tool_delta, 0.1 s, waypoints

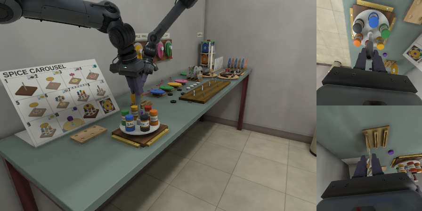R -117 263 1099, -33 86 -38, 82 6 -56, 18. L -89 196 708, 15 97 21, -82 0 58, 21. Base. Camera 1164, -1 35 94, 100 3 0

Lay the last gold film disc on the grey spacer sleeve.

R500500511500501501500 L502500506501499500479 B500500500
